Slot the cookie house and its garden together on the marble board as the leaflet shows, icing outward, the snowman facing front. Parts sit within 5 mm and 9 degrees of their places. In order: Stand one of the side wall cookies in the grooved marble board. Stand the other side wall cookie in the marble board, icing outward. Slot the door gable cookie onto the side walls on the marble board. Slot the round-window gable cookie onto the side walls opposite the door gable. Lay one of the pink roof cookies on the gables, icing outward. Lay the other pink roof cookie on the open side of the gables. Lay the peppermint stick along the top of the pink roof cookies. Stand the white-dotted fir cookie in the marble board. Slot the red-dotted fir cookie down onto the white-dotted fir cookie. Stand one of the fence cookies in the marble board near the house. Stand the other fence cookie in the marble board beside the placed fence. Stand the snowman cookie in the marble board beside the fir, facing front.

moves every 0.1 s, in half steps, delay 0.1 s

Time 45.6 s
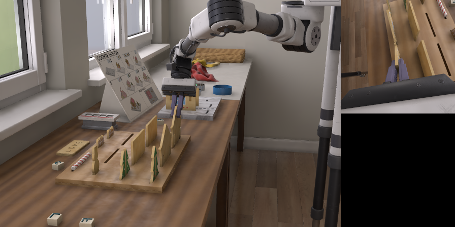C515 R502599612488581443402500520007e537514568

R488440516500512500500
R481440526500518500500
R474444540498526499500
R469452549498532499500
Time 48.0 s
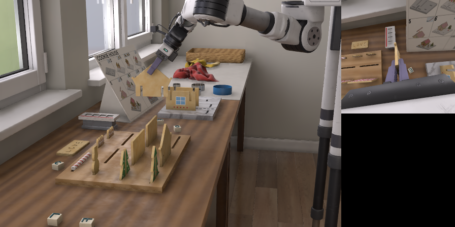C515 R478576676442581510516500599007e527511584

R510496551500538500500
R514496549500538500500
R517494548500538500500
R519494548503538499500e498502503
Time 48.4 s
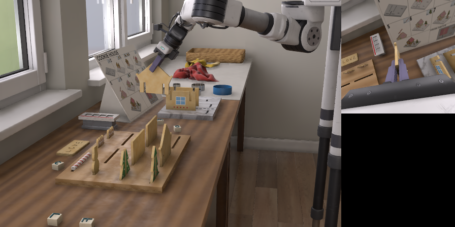C515 R480575687447581525543500590007e526513584

R524496548503538499500
R525496547500538500500
R528496546500538500500
R530496545500538500500
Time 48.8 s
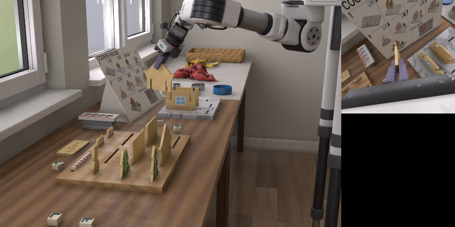C515 R485574697456581540567499574007e525513586

R533496545500538500500
R536496544501538498500
R539496544501538498500
R540494542500538500500
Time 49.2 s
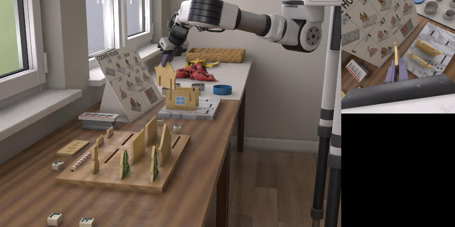C515 R493573707470581551585499553007e523516588

R542494541500538500500
R544496540500538500500
R545496541501540498500
R548496540501540498500
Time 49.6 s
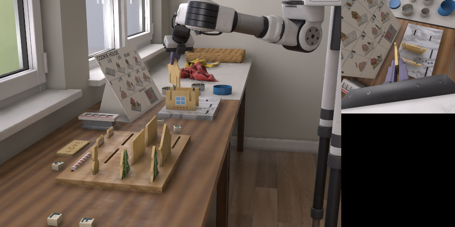C515 R502572716485581557596499526007e521519593

R549496538500538500500
R549496538500538500500
R550496537500538500500
R547500535501536498500
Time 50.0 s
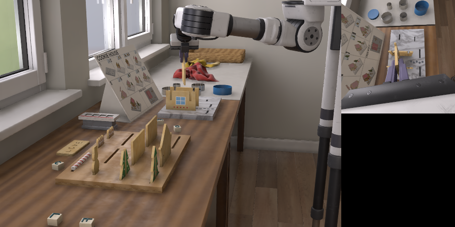C515 R513571724502581559600499498007e518524599

R541510529501530498500
R531522522500522500500
R517528514500514500500
R510528506500508500500
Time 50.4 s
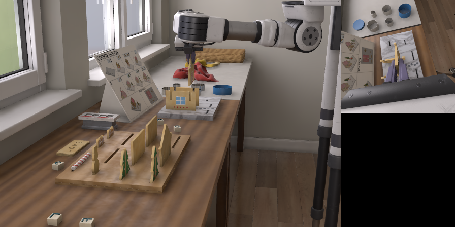C515 R519575729513580558598498481007e516529605

R503520502
R502510501
R500504500
hold
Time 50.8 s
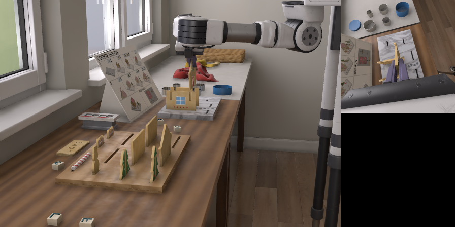C515 R520578729513580558598499480007e516530605

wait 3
R500502500
R502506501
R501516503501498503500
R501526503
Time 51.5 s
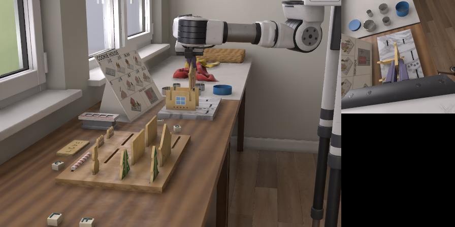C515 R520579729513580558598499480007e516531605

R501534503
R502538501
R500534500
R500528500
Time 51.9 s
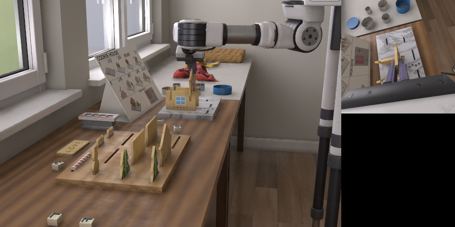C515 R520586730512580558598500480007e515534606

R500516500
R500508500
hold
hold
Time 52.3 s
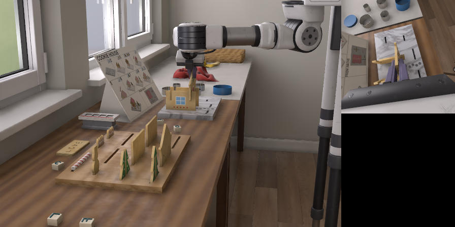C515 R520589730512580558598500481007e515535606

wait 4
R500502500
R500506500
R501508498
R501510498
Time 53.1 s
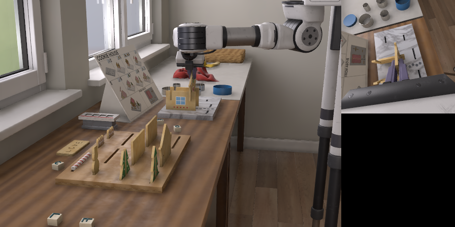C515 R520590730512580558598500480007e515536606

R500510500
R499510502
R500510500
R500510500
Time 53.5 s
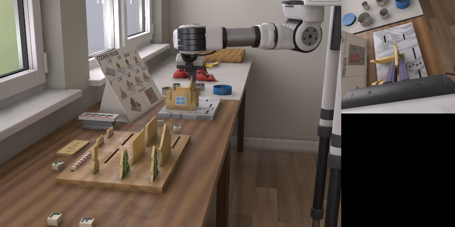C515 R520593730512580558598500480007e515537606

R500510500
R500510500
R500510500
R500510500
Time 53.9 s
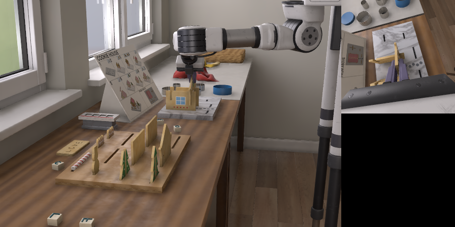C515 R520595730512580558598500481007e515538606

R500510500
R500510500
R500510500
R500510500
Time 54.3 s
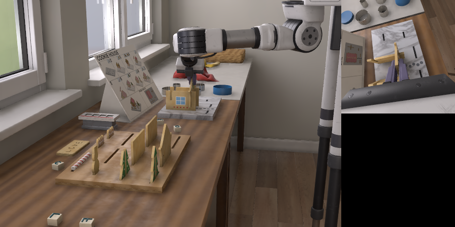C515 R520597730512580558598500480007e515539606

R500510500
R500510500
R500510500
R500510500
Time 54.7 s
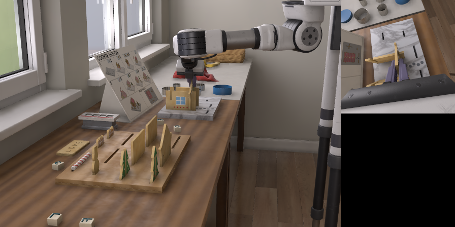C515 R520599730512580558598500480007e515541606

R500508500
R500506500
R500504500
hold
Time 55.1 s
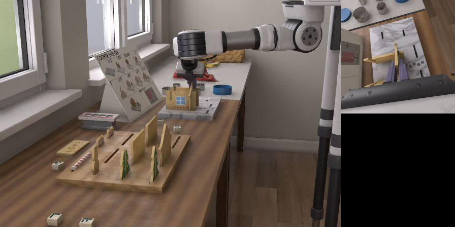C515 R520601730512580558598500480007e515541606

R500502500
hold
hold
R500502500500500500503
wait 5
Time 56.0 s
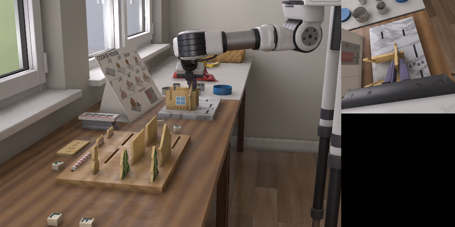C515 R520601730512580558598500480010e515541606

hold
R500498500500500500506
hold
hold
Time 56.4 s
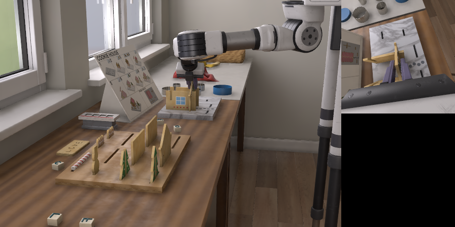C515 R520601730512580558598500480016e515541606

hold
hold
hold
R499496497
R500490496
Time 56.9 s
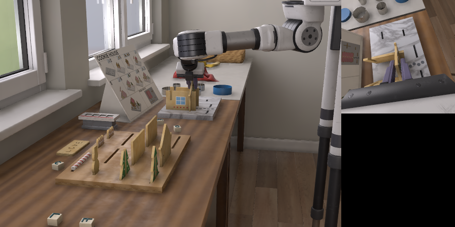C515 R520601730512580558598500480016e515541606

R498476492
R498464489
R495454478
R494450465
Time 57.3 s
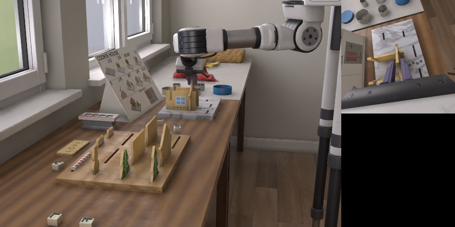C515 R520594727512580558598500480016e516538603

R489458446
R489470429501500498500
R486484410503500499500
R485494398503500499500
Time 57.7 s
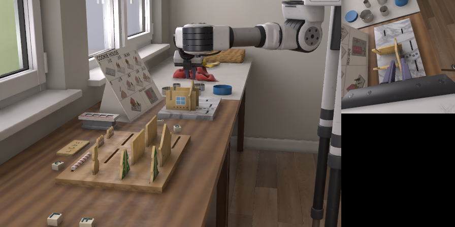C515 R517587712512580559598500481016e521536588

R483500392503500499500
R482502391504500498500
R483502392
R483500392
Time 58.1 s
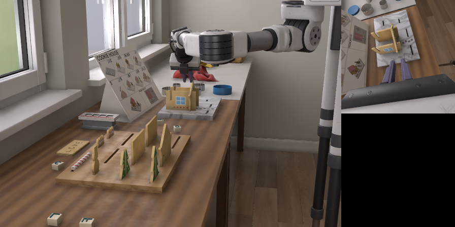C515 R513587689512578561598500481016e534540567

R483500392503502499500
R482500391
R482500391503500499500
R481500393
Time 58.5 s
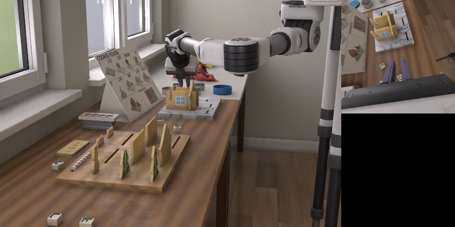C515 R510586665512577563598500481016e551544552

R483500392501500498500
R483500392504500498500
R482500391
R482500391503500499500
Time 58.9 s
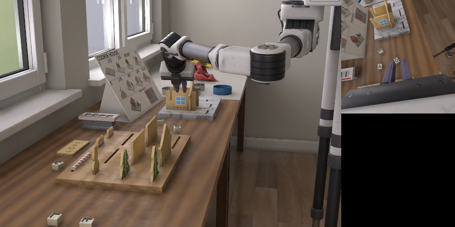C515 R506586642512575565598500481016e566547544

R482500394501500498500
R482502394501500498500
R483500392503500499500
R483500392503500499500
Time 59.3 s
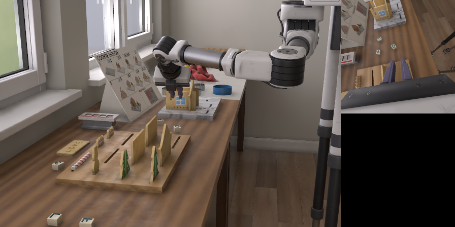C515 R503586619512574566598500481016e576549540

R483500392503500499500
R482500391503500499500
R481500393
R482500394501500498500
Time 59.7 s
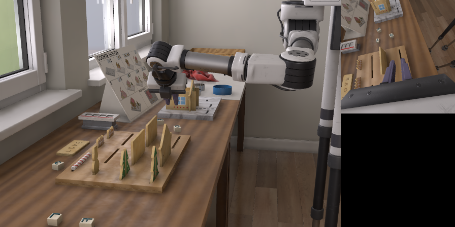C515 R499586595513572568598501481016e580550539

R484502395503500499500
R485504400503500499500
R487514420
R491522444
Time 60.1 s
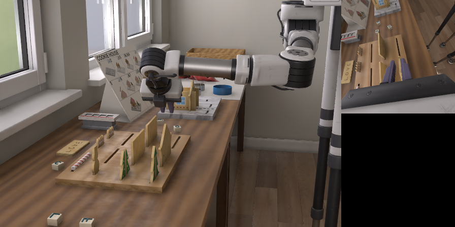C515 R496587575513570570598501481016e578549539

R494528472500500500500
R496528491
R498520499
R499510502
